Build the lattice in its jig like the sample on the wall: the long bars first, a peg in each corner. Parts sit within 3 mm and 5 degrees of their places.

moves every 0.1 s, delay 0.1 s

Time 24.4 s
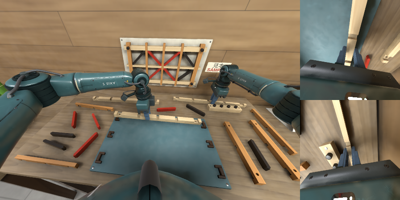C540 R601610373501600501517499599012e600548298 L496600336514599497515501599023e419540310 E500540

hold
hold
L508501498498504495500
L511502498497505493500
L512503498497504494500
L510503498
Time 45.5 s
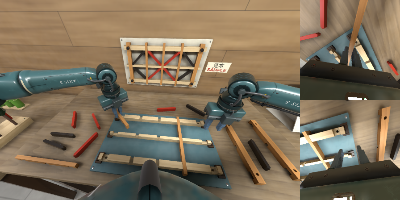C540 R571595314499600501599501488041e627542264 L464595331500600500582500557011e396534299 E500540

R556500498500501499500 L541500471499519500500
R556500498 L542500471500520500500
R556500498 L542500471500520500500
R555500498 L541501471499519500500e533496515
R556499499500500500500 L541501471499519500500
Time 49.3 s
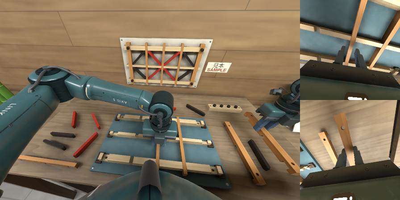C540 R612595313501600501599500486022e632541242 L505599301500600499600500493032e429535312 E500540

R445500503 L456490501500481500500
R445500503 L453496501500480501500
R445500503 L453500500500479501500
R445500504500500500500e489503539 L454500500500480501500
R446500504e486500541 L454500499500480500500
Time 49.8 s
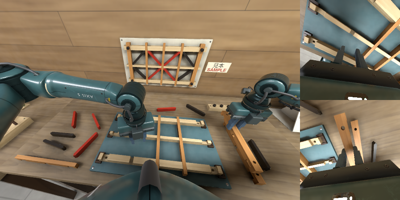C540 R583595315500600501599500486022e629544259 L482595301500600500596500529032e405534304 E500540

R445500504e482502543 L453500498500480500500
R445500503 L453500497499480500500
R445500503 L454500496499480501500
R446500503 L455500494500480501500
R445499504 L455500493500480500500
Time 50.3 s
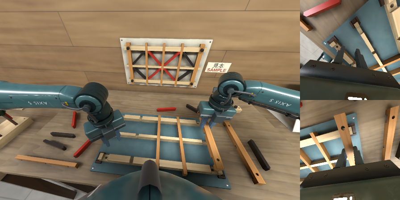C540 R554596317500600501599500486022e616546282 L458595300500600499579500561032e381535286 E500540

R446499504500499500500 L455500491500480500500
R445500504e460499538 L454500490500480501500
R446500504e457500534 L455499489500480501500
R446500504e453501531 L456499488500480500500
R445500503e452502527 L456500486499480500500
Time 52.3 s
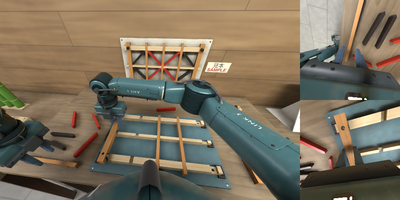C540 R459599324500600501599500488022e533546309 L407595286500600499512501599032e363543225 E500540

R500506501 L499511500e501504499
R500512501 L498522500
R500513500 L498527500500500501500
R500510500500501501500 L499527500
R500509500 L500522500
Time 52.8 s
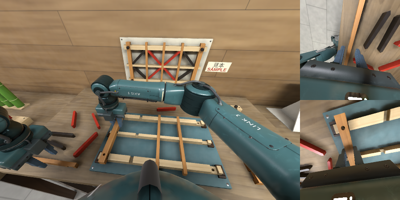C540 R460603325500600500599501488022e533549309 L407603286499600499512501599032e363543226 E500540

R500508501 L500515501500500500468
R500508501 L500508501
R500507501
R500505500
hold
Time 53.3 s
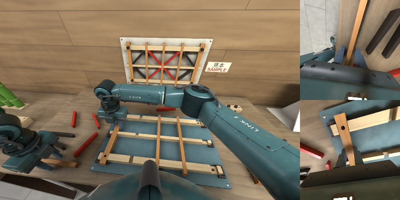C540 R460606325499600500599501488022e533550309 L407609287499600499512501599031e363542227 E500540

hold
hold
hold
hold
R500501500500500500514 L500487500
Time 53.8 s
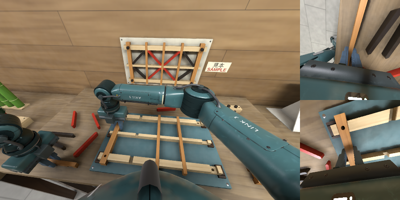C540 R460606325499600500599501488022e533550309 L407609287499600499512501599011e363542227 E500540

R500500500 L501474500500502500500
R500498500 L507470503500509500500
R501494500 L514473507500515500500
R502482500 L523481511500518500500
R506472500500500500506 L529489513500519500500
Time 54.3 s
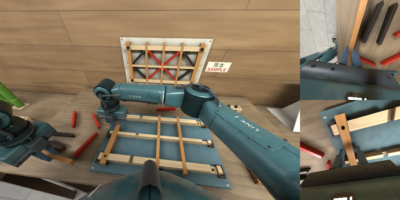C540 R460603325499600500599501488036e534549309 L412596289499600500530500595011e363542233 E500540

R524473498 L532496514500519500500
R543482496 L532499515500519500500e505492545
R555491495 L533500515500519499500
R558497494500500499500 L533500514500519499500e511491544
R558501494500500499500 L532500512500518500500e514490544
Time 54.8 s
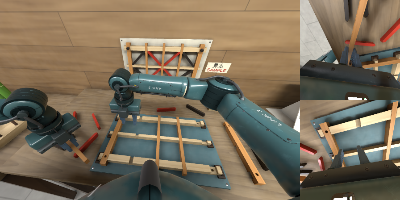C540 R481595322499600500599501488042e555546313 L429596297500600499561501579011e366539257 E500540

R558500494 L533499512500518500500e517492544
R558500494 L533500510500519500500e518494541
R558500494 L534500509500519500500
R557500494 L534500508500518500500
R558501494 L535500506500518499500
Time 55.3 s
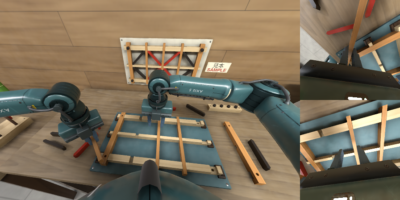C540 R511595319499600501599501487042e585546306 L447595302499600499584501555011e376535279 E500540

R557501494 L534500505500519499500
R557500494500500499500 L534500504500519500500
R557500494 L535500502500518500500
R557500494 L535500501500518500500e531495528
R557500494 L535500500500519500500
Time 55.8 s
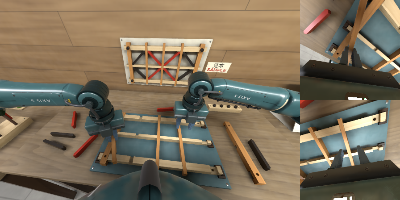C540 R541595316499600501599501487042e611546289 L466595303499600499597501523011e391534295 E500540

R556500494 L534500500500519500500
R557500494 L534502500500518499500
R556500494 L530504500500516499500
R556500494 L522507500500513500500
R556500495 L513509500500509500500
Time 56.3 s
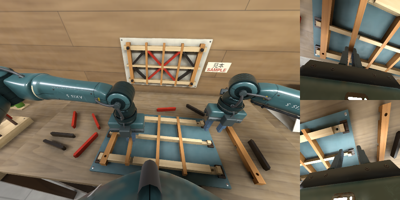C540 R571595312500600501599501488042e627544263 L481597303499600499600501493011e407534305 E500540

R554499495 L505507500
R550499495 L501503500500501499500
R541500495
R529500497
R515500499
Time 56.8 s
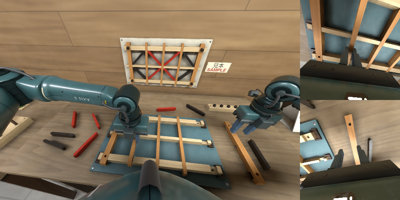C540 R594595310500600501599500487042e632542245 L483599303500600499599500489011e408536306 E500540

hold
R500500500500501500500
hold
hold
R500512500 L499505501
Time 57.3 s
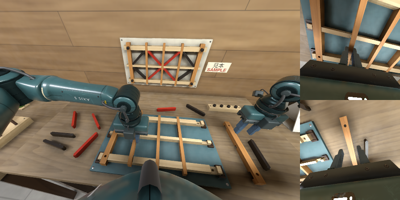C540 R596595310500600501599500487042e632542244 L483599303500600499599500489011e408536306 E500540

R500523500 L499511501
R500529500 L499512501
R500527500 L500510500
R500523500 L500509500
R500516500500500500460 L500509500
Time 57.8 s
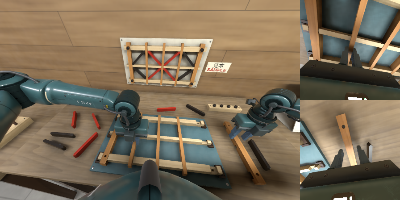C540 R596607309500600501599500487042e632543244 L483604304500600499599500489011e408538306 E500540

R500509501 L500509500
L500508500
hold
hold
R500488500 L500501500501500500514
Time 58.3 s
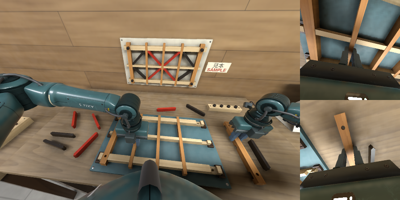C540 R596610310500600501599500487022e632544245 L483606304500600499599500489011e408540306 E500540

R498476500 L500500500
R488467500 L500498499
R476467502 L500494500500500500500
R464478503 L498483500500501500500
R456490504500499500500e493501534 L493472501500502500506e492481495
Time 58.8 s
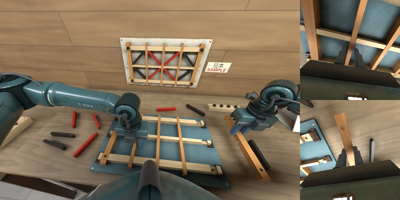C540 R587596310500600501599500487022e631543250 L482603303500600499599500489025e408538306 E500540

R452497504 L474473500500506500500
R451499505 L456482501500509500500
R453501504 L444492501500510500500
R459503503 L443497501500510500500
R471508502 L443500501500510500500
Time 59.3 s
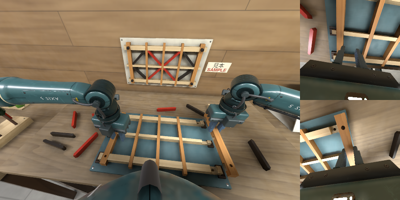C540 R561596313500600501599500488022e624545270 L457595304500600500596500473031e387534291 E500540

R482511501 L443500501500510500500
R492508501 L445500501500510500500e466502449
L448499501500509501500
L458499501500507501500
L470500501500505500500
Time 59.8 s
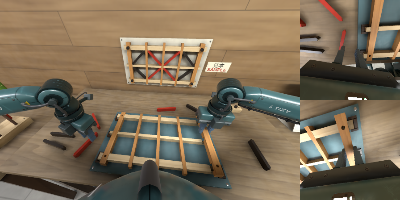C540 R558599313500600501599501487022e622547274 L433594305500600500591500459031e369537266 E500540

L484500501500503500500
hold
hold
hold
R501506500 L500512500500500501500
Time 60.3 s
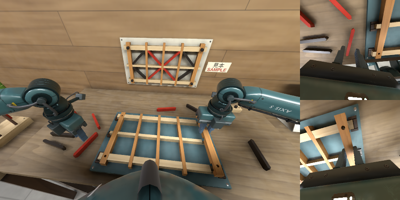C540 R558599313500600501599501488022e622547274 L429594305500600500590500457031e367537262 E500540

R501511500499499500500 L499523500
R500513501 L499529500
R499510501500500500500 L499528500
R500509500 L500523500
R501509500 L500516500500500500469
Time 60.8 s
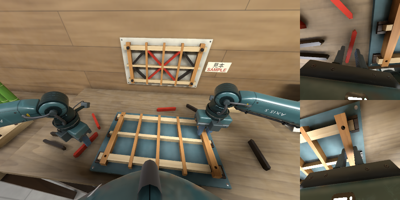C540 R558604313500600501599500488022e622549274 L429607305499600499590500457031e368541263 E500540

R501508500 L500509500
R500507500
hold
hold
R500500500500500500514 L500486500
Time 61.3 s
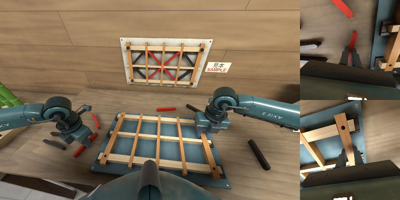C540 R558607313500600501599500488022e622550274 L429609305499600499590500457011e368542263 E500540

L503473500500501500500
R500498500 L515466499501505500500
R500495500e500494501 L529468497501508500500e510486523
R501485500500499500500 L542479497501509500500e519486538
R503475502500498500495 L550491496501510499500e525491545
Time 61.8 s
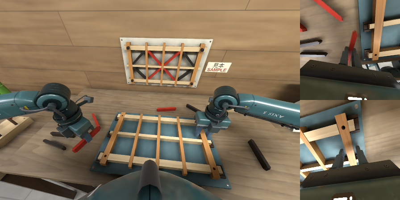C540 R558603313500600501599500489036e622548274 L442595304499600501585501447011e372537271 E500540

R513473513500495500500 L554499496501510499500e532494549
R525479525500491500500 L553500496501509499500e536496547
R533487532499489500500 L553500496501509499500e539496544
R536493534500489500500 L553500495501510498500e543496540
R537498536500489500500 L554501496501510498500e546496537
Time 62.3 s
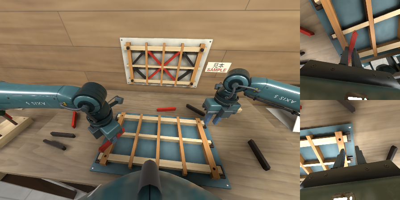C540 R571595325500600500600500503031e623544272 L467595302501600503575501434011e392534295 E500540

R537499536500488500500 L553500496501510498500
R536498536500488500500 L551501496501509498500
R536498536501489499500 L547503496501508499500
R536498536501489499500 L534506497501506499500
R535498536501488500500 L521509499500505499500
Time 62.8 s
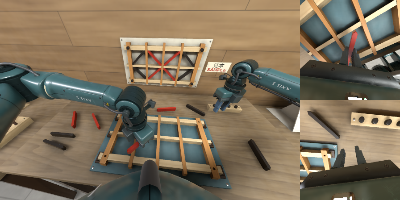C540 R590594344500600500597500523031e621544276 L492596299503600504564501423011e416534309 E500540

R534498534501489500500 L509507500
R531499531501490500500 L503503500
R524499525501492499500
R517499518501494499500
R509499510
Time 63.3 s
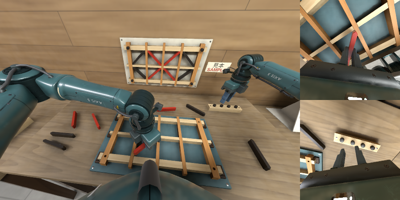C540 R606593359500600501592499539031e615543284 L495598299504600504563500422011e418535310 E500540

R503500503
hold
R500500500500500500500
R500500500
R499502500
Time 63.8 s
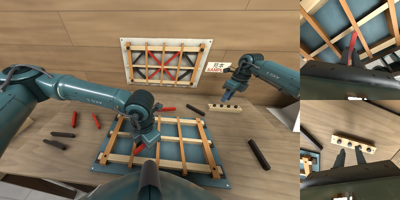C540 R606593359500600501592499539031e615543284 L495598299504600504563500422011e418535310 E500540

R499509500 L500504500
R500517500 L499508500
R501521500 L499510499
R500521500 L499510499
R500517500 L499510499499500501500
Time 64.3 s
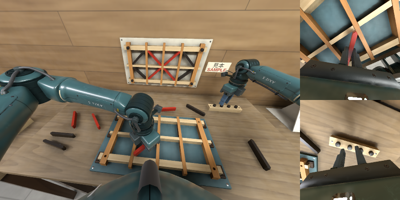C540 R606601359500600501592499540031e615546284 L494602299504600504563500422011e418537310 E500540

R500513500500500500470 L500511500497500503500
R500507500 L500511501497500504500
L500511500498500503500
L500507500
hold
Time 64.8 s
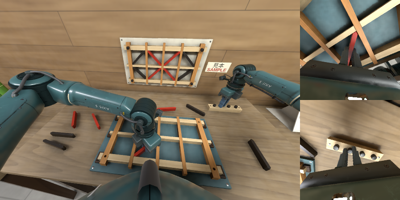C540 R606604359501600501592499540015e615548284 L494607299500600500563500422011e421540311 E500540

hold
R500486500 L500501500500500500514
R497472498500501500500 L500500500
R482468492500505500500 L500498500
R466476484499508500500 L500494500
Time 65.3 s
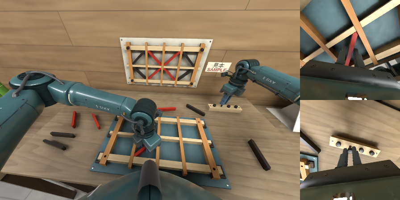C540 R603596358500600501593499537015e615545283 L494607299500600500563500422025e421540310 E500540

R455487479499509499500 L499483500500499500500
R451495476499510500500 L495473502500497500507
R450499476500510500500e501497499 L480474508500490500500
R450500476500510500500e498497503 L463481515500484500500
R449500476499510500500 L453490519500481500500
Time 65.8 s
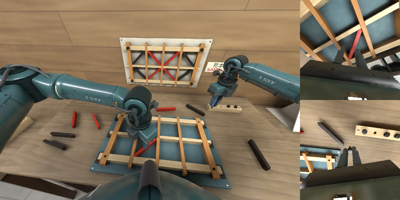C540 R578592346501600501598499520015e616543282 L486596302500600500572500431032e411534307 E500540

R450501476499510501500 L450496520500481500500e450496474
R450500477500510501500 L450499520500481500500
R450500476500510500500 L449500520500481500500
R450500477499510500500 L450500520500481501500
R450501477499511500500 L449500521500481501500
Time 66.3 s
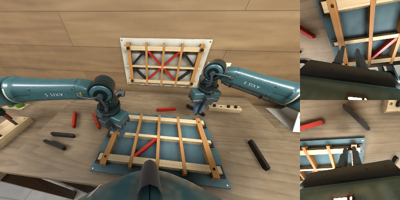C540 R551592334501600500600499502015e610544289 L460595313500600500592500460032e388535292 E500540

R450500477500511500500 L450500521500481500500
R450500476500510500500 L449500521500480500500
R449500476500510501500 L449499520500481500500
R450500477500510501500 L450499520500481501500e483500475
R450500477500510500500 L450500521500481501500e487500479
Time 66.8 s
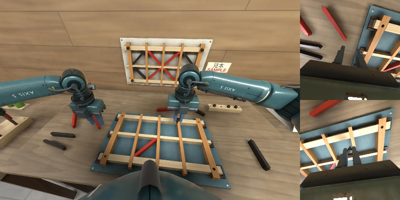C540 R524592322500600500599500484015e596546301 L433595324500600499600500494032e375536277 E500540

R450500477500510500500 L450500521500481500500e489501481
R450500477500510501500 L450500520500481500500e492501485
R450500477500510501500 L450499520500481501500
R450500477500510500500 L452499520500481501500
R449500477500511500500 L454500519501483500500
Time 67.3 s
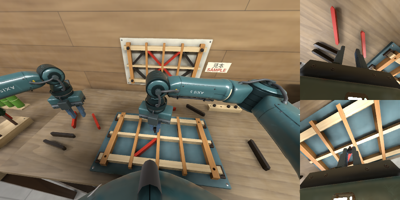C540 R498592310500600500594500466015e572546311 L407595335500600499596501529032e371537269 E500540

R450500476500510501500 L464500514501487500500
R450500476500510501500 L475500510500490501500
R450500476500510501500 L487499506
R450500477500510501500
R452500478500510501500 L500500500501500500500
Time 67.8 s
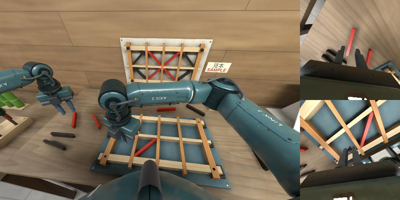C540 R471592297500600499586500450015e544545312 L395595339499600499590501543032e370538269 E500540

R456501479501509500500
R466505484501507500500
R478509490500505501500
R490507496
hold
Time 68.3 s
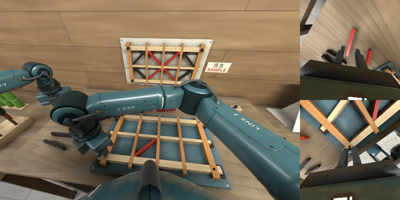C540 R456595290499600500580501440015e529546308 L395595339499600500590501543032e370538268 E500540

hold
hold
R500503499500500499500 L500511500
R499506499 L500522500
R499508500499501499500 L499529500
R500507500 L499528500
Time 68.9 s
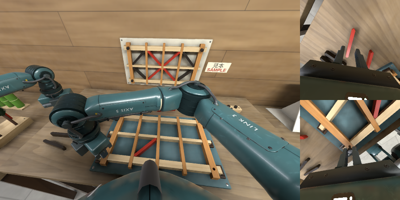C540 R455596290500600500580500440015e528547308 L395601339499600499590501543032e370540269 E500540

R500508500 L500523500
R500510500 L500517500500500500468
R500512500 L500509500
R500511500
R500507500 L500500500
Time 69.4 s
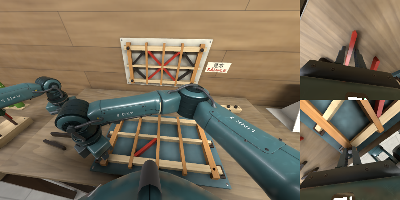C540 R455602290500600499580499439015e528549307 L395610339499600499591501542018e371542269 E500540

hold
hold
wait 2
R500500500500500500514
R500499500
R500498500
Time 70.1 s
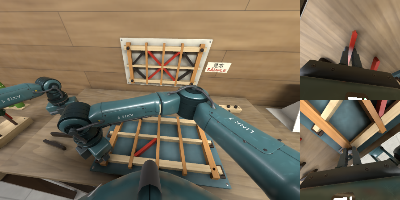C540 R455603290500600499580499439020e528550307 L395610339500600499591501543011e371542269 E500540

R501495500 L500498500
R503485501 L500485500
R508476504 L503471499
R524479513 L517466494500499500500e500487498
R540488521 L532469489500498501500
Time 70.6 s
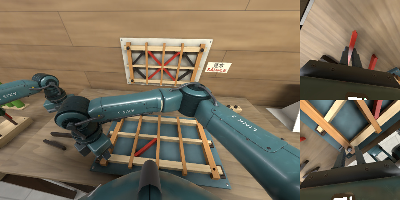C540 R458595291500600499580499439029e533546309 L396602339500600500590500543011e370539269 E500540

R549495525 L545481485500497501500
R550499525 L551492482500497500500
R549500525500499499500 L552499481500497500500
R549500525 L553500481500497500500
R549500525 L554500482500497500500
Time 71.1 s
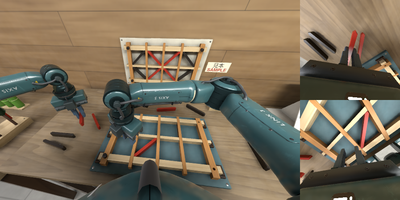C540 R486593305500600499580499440029e560545312 L423595329498600501588501548011e373537274 E500540

R549500525 L553500482500497500500e514495523
R550500525 L554501481500497500500e519493527
R550500525 L554501481501497500500
R549500525501500500500 L553500482501497500500
R549500526 L553500482
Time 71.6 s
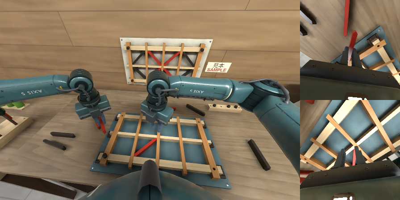C540 R512593318500600500580500440029e585545306 L451595320498600502585501552011e384534288 E500540

R549500525 L553500482500497500500
R549500525 L553500482500497500500
R549500525 L553500482500497500500
R549500525 L553500482501497500500e549496528
R549500525 L553500482501497500500e551493524
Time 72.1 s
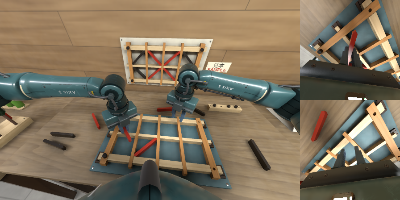C540 R535593330500600500580500440029e603545296 L477595311497600502583501556011e406533305 E500540

R549500525 L553500482501497500500
R549500525500500500500 L553501482500497500500
R548499525 L553500482500497500500
R548500525 L551501482
R549500526 L547502484501498500500
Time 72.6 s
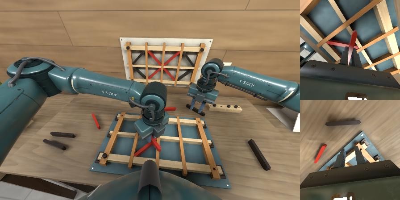C540 R561593343500600500580500440029e612545288 L505595301496600503580501561011e436532312 E500540

R549500526 L536506488
R548500525 L523509492501498499500
R546499524 L510507497
R543499523 L503503500
R535500519501500500500
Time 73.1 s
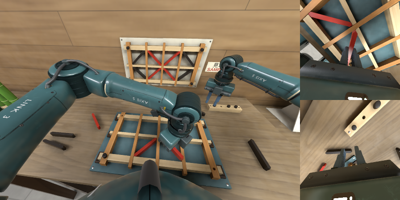C540 R587593356501600500580500440029e613544286 L518598296496600504578500563011e448533312 E500540

R524500513
R512500507
hold
R500500500
hold
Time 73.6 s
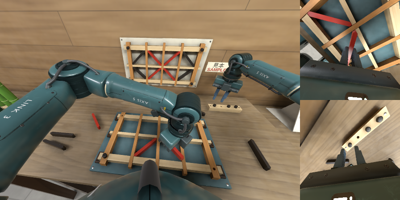C540 R596593360501600501580500440029e612544287 L518598296496600504578500563011e448533312 E500540

R500501500
R500508500 L500504500
R500516500 L500508500
R500521500 L501510499
R500521500 L501510498
R500517500 L501511499499500499500
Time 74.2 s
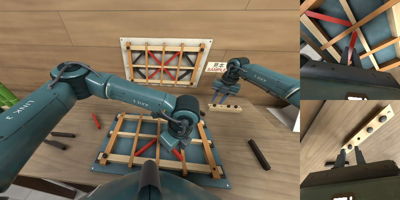C540 R596600360501600501580500440029e612547287 L518601296496600504578500563011e448535312 E500540

R500512500500500500471 L500511500497500497500
R499507501 L500511501496500497500
L499510501497500498500
R500501500 L500506501
L500503500
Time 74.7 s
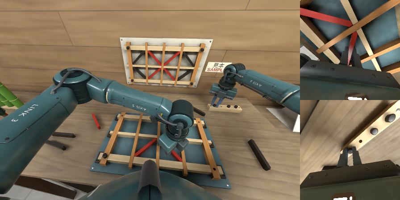C540 R596604360501600501580500440015e612548287 L518607296500600500578500563011e446539313 E500540

hold
hold
L500502500500500500500
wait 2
R500485500500499500500 L500501500500500500514
R496471499
R479468497500497500500e498485504 L500499500
